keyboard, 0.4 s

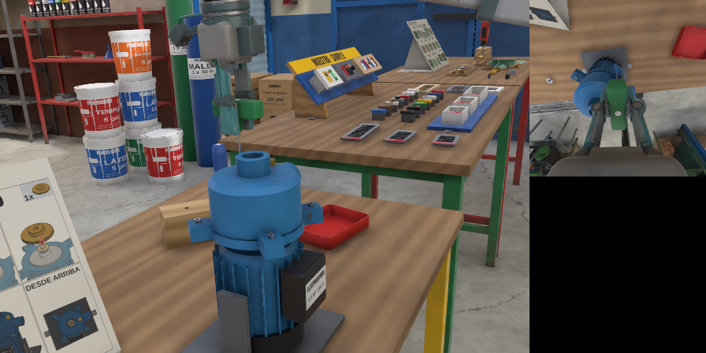R -46 143 686, 3 100 0, 57 -2 82, 20. Base. Camera 451, -2 31 95, 100 5 0

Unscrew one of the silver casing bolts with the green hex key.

> d2 r3 w1 e44 x9
